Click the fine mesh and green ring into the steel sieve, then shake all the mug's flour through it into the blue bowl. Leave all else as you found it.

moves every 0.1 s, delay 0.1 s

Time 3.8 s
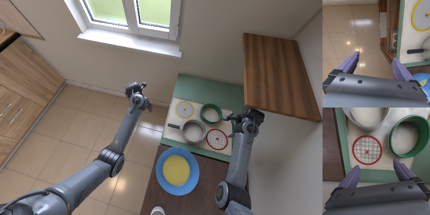C564 R604690309495600504500496600094e567642226 L472688344513599504587491451094e448642257

hold
B500501498
B499503494
B498506487
B498510480
B498513474
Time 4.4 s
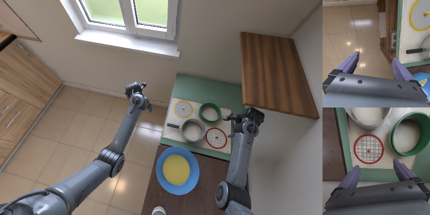C564 R604690309495600504500496600094e567642227 L472688344513599504587491451094e448642257

B497516468
B496518462
B495521456
B495524451
B495526446
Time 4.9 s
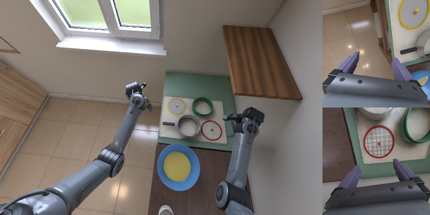C564 R604690309495600505500495600094e567642228 L472688344513599504587491451094e448642256

B495528442
B494531437
B494533433
B494535429
B494536426
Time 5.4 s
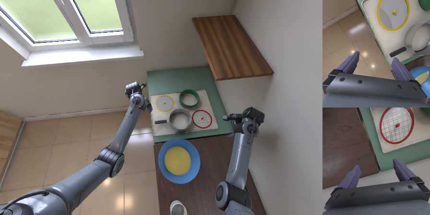C564 R604690309495600505500495600094e568642228 L472688344513599504587491451094e448642256

B493537423
B493538422
B494539420
B494540418
B493541418
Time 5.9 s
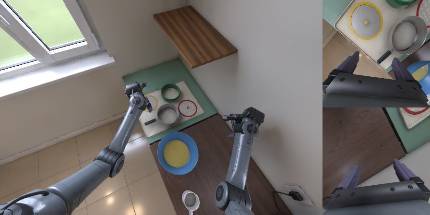C564 R604690309495600505500495600094e568642229 L472688344512599504587491451094e448642256

B493541418
B493540418
B493539419
B494539420
B494538422
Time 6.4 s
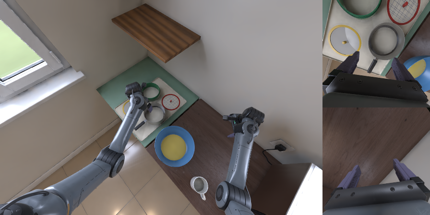C564 R604690309495600505500495600094e566642226 L472688344513599504587491451094e448642257

B494537425
B494535428
B494534430
B494532434
B494530438
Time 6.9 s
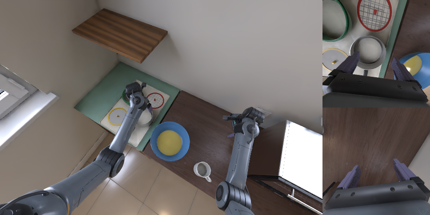C564 R604690309495600505500495600094e567642228 L472688344513599504587491451094e448642256

B495528443
B495525448
B495522453
B496520459
B496518465
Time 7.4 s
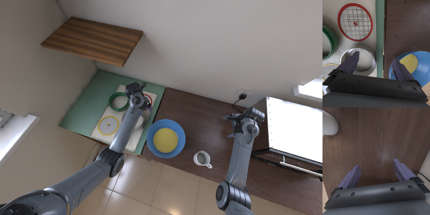C564 R604690309495600505500495600094e567642228 L472688344513599504587491451094e448642257

B497515470
B498511476
B498508483
B499505490
B499502495
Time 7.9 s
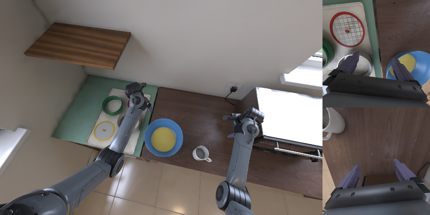C564 R604690309495600505500495600094e567642227 L472688344513599504587491451094e448642257

hold
hold
hold
hold
L490498497504515507500
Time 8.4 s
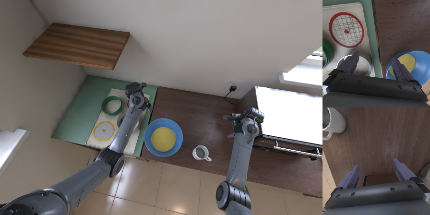C564 R604690309495600504500496600094e567642226 L472688344513599504587491451094e448642257

L480496495509531515495
L475496493510536517500
L476496494509536517492
L477496495508537518500
L477496495507538519500
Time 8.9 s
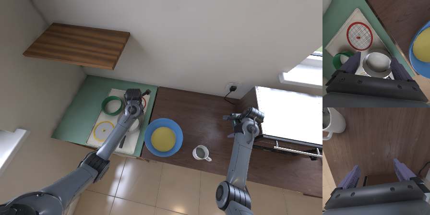C564 R604690309495600504500496600094e567642226 L462686341493598516550518415086e431646252

L476497494505539520500
L475497493503539522495
L475498494502540524500
L475498494500540525497
L476499493498539525500
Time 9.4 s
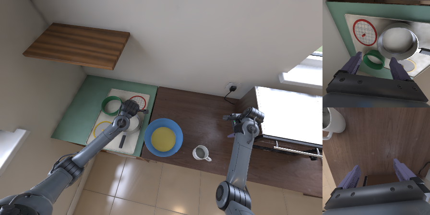C564 R604690309495600504500496600094e567642226 L448684337473587540459527413078e406642248

L476501493497539526497
L477502493495539528500
L477502493494537528497
L477503494493537528500
L478504493491537529497
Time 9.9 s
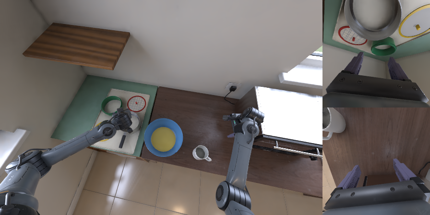C564 R604690309495600504500496600094e567642226 L436685333466576556409489460072e382627251

L478506492490536530500
L479507492489535530497
L478509491488533529500
L478511490487532529500
L478512489485533530500
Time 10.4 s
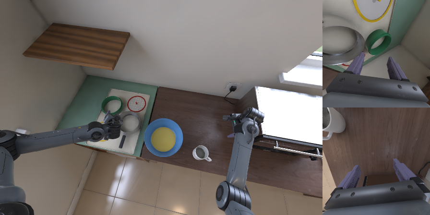C564 R604690309495600504500496600094e567642226 L422688329467568565434434536066e370603264

L478513489484534530500
L477514489483533530500
L476515489483533530500
L477517489481533529500
L477517489480533529500e500489505
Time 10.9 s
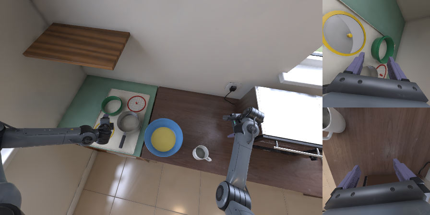C564 R604690309495600504500496600094e567642226 L409696323470571564513437576066e368591269

L476518488479533528500e502491506
L476520489478532527500e500496502
L479522489480528524500e502504501
L483524490484523520500e506509504
L490528495490514512500e509515505
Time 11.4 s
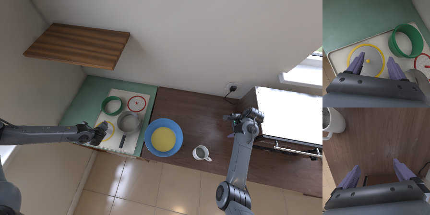C564 R604690309495600504500496600094e567642226 L397707317467578553577490563066e368588271

L496531498496506505500
L499526499
L500518500500500500500
L500510500
hold
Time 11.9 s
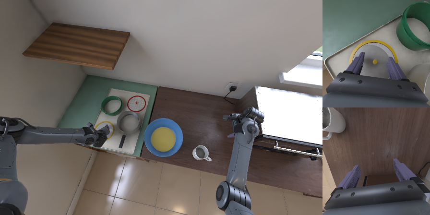C564 R604690309495600504500496600094e567642226 L395720316465579551583500556066e374596274

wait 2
L499501499
L498502499500500500460
L499502499500500500460
L500501500500500500460
hold
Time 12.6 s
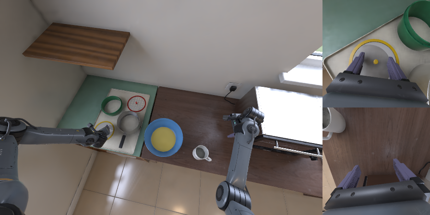C564 R604690309495600504500496600094e567642226 L394721316466579551583500556066e375597274

L500500500500500500460
L499500500500500500460
hold
hold
hold
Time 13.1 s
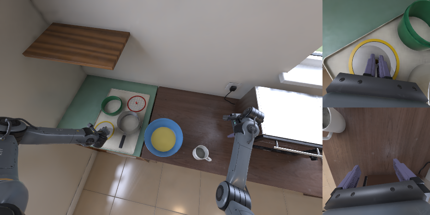C564 R604690309495600504500496600094e567642226 L394721316466579551583500556012e375597274

hold
L502480501
L504462501
L506458503
L510463504500501500500
L520473506500503500500
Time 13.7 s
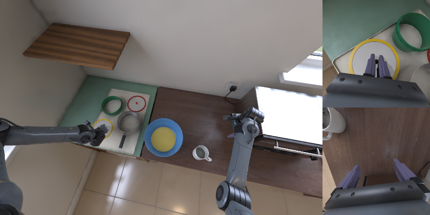C564 R604690309495600504500496600094e567642226 L396708316466579551583500556011e369590270

L528483509500505500500
L537493511500507500500e515505516
L543501513500508500500
L546503514500509500500
L545504513500509500500
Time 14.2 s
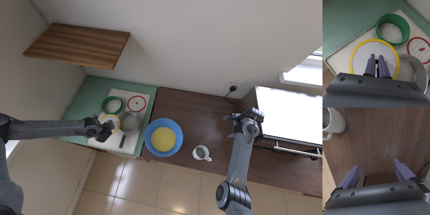C564 R604690309495600504500496600094e567642226 L413700322471579555588500547011e373590275

L543503513500509500500
L538502512500508500500
L525502507
L512501503500502499500
hold
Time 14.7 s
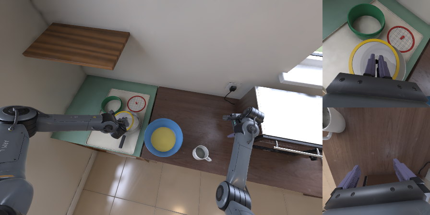C564 R604690309496600504500496600094e566642226 L434702328479579558594500534011e384596283

hold
L500500500
hold
L501500501
L505502502
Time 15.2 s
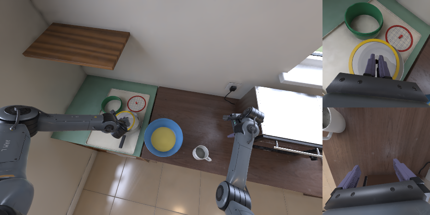C564 R604690309495600504500496600094e566642226 L435702328481579558594499533011e385596283

L511504503
L514504503
L512505503499500500500
L508508502
L503511501e510504504
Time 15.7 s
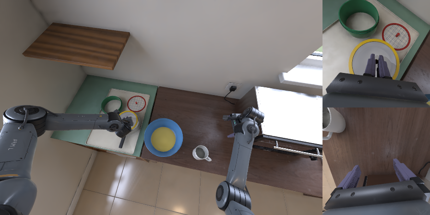C564 R604690309495600504500496600094e566642226 L439704330481579558594499533011e389599285

L501515500
L500518500
L500521500
L500521500
L501517499
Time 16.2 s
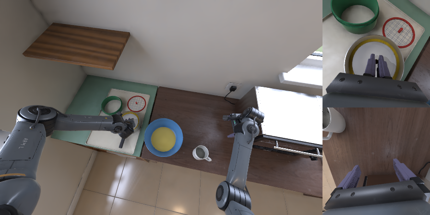C564 R604690309495600504500496600094e567642226 L441713330480579557594500533011e394603287

L500511500
L500506500
hold
hold
hold
